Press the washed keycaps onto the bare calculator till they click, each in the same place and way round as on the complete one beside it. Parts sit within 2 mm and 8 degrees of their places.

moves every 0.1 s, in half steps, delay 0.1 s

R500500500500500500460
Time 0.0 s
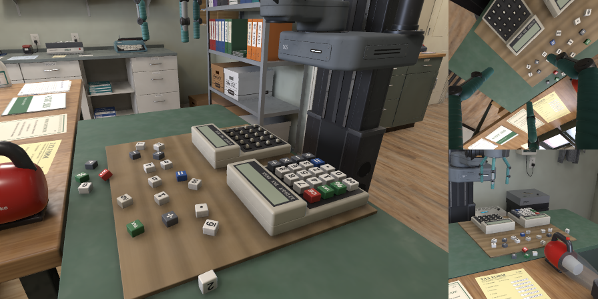C526 R469510421500600501540501408128e519409437

R492510501500502500460
R482528501500508500460
R462554500500524500460
R443580501500542500460
R431598502500562500460
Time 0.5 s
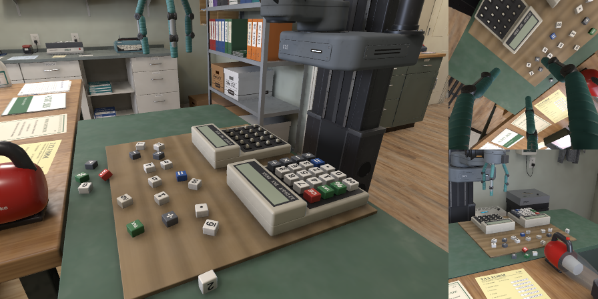C526 R463518421501600501528501404101e512411435

R427602502498580502460
R427604502499590504460
R427604502499594504460
R433598501501588504468
R443588501501580504500
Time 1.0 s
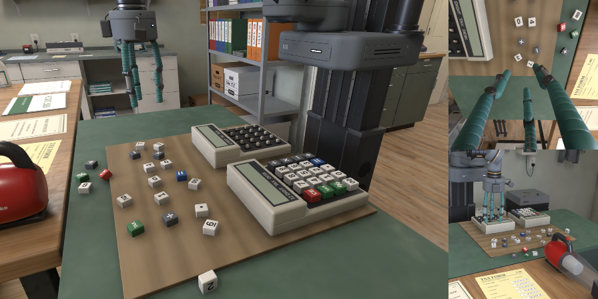C526 R444547421502600500452501412055e486428430

R460568501499564504500
R478542500499544504500
R488520500499524504500
R496508499498510502500
hold
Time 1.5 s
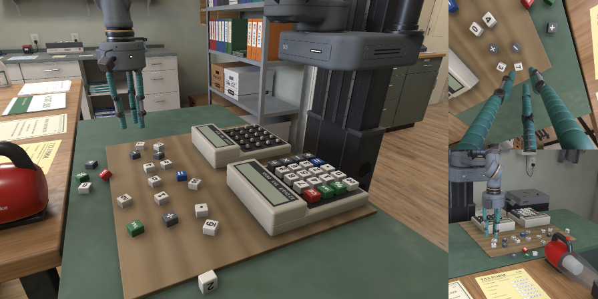C526 R437560421500600500419500441037e475441428

hold
hold
hold
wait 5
R496488490500504500507
R491478473500510500500
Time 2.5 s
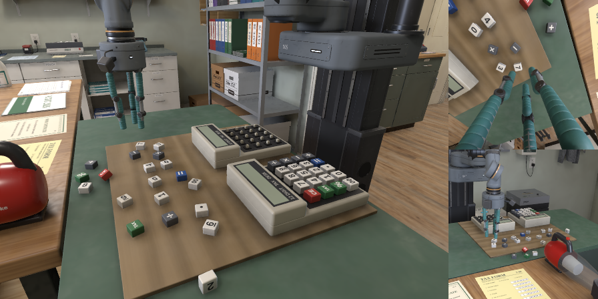C526 R437560421500600500419500442037e475442428

R481486434500528498500
R471504399497546496500
R467522380497564496500
R465530380497576496500
R470532394497576496500
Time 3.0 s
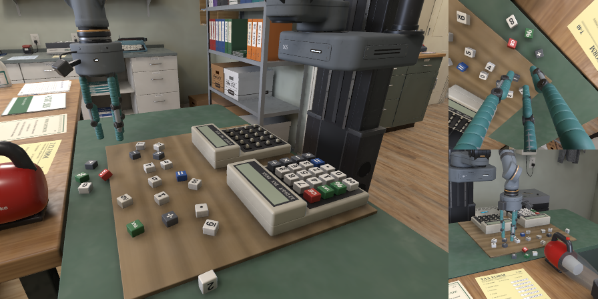C526 R430560398502600499402502479044e474449417

R473534411495568497500
R480532443496550499500
R489526469498532498500
R494514489498516500500
hold
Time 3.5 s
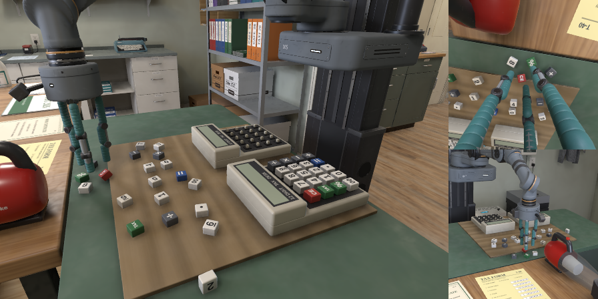C526 R425568381504600496404505527044e471470407

hold
hold
hold
R500500500500496500500
R500498500500488500500
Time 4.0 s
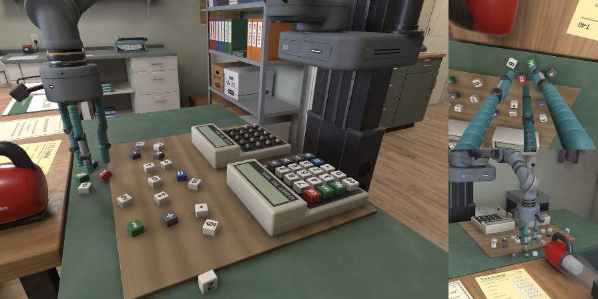C526 R425568381503600496404504528044e472471407

R500496500498470502500
R498496500496450503500
R500496500496428503500
R502496500496414503500
R502494500497410505500
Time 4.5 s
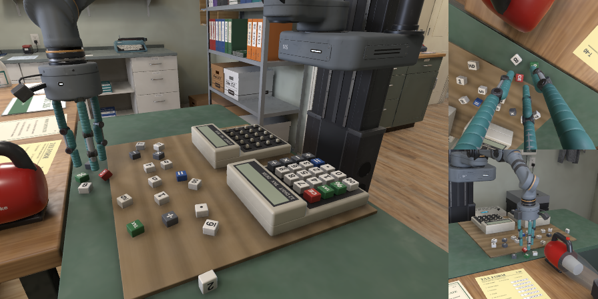C526 R425567381504600495402503482044e471470408

R500494500495408505500
R502496498495406505500
R502498500495406505500
R502500500494408503500
R502502502494408503500
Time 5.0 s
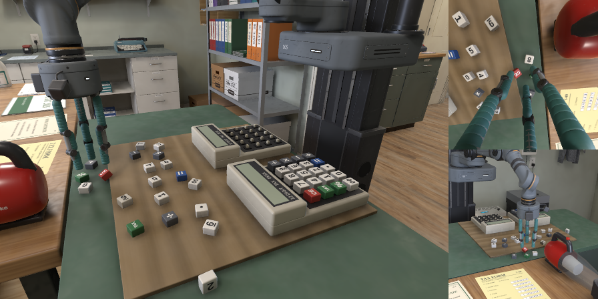C526 R425566381505600494451497413044e470468410

R504504501495408505500
R504504499495408505500
R504504497495408505500
R504506499493408505500
R504506501493408505500
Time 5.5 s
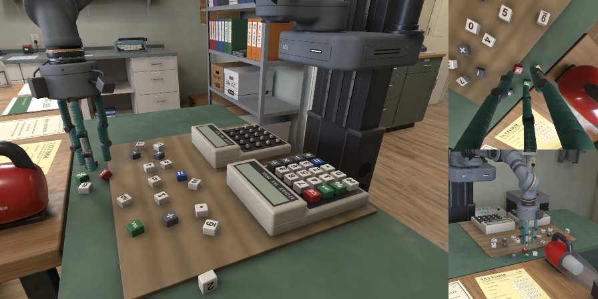C526 R426567381506600494536492407044e469469412

R502504502493408505500
R502504500495414505500
R500504498495426505500
R500502500496446503500
R500500500496466503500
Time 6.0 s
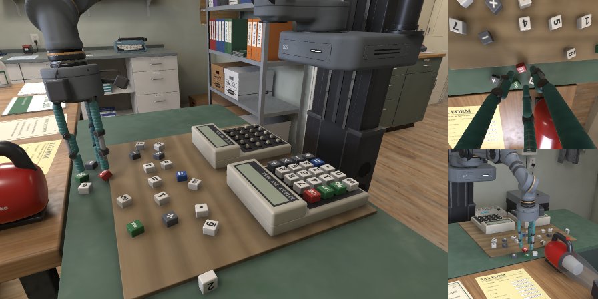C526 R426568381507600493591491460044e468471413

R502500500498482502500
hold
hold
hold
hold
R500504500502500500500
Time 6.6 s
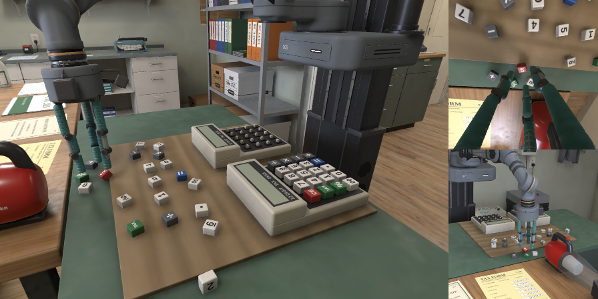C526 R427568381507600493595491471044e468471413

R500508498504498501500
R502512498505498503500
R504516497505498503500
R502520500
R500520500
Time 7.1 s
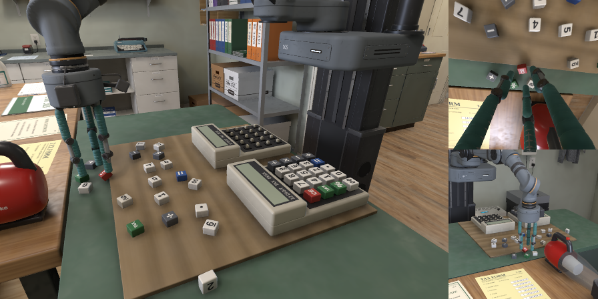C526 R427571381506600496596494472044e469473411

R500514500
hold
hold
R500502500
R498502500500500500479
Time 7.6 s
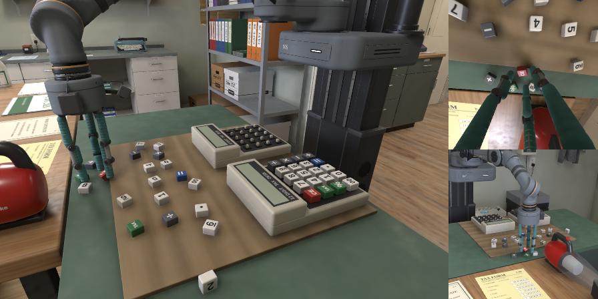C526 R427574381505600497596494472044e469475411

hold
hold
hold
hold
hold
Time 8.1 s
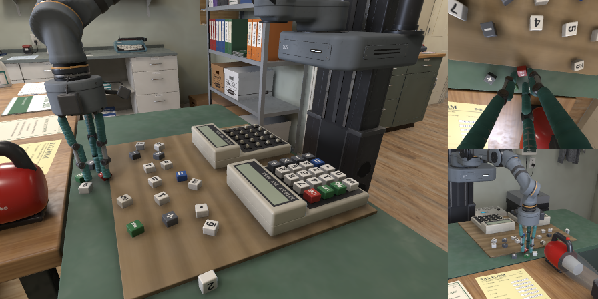C526 R427574381505600497596494472027e469475411

hold
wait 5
R503492506
R509478517502500502500
R513476528503500506500
R518490532505500507500
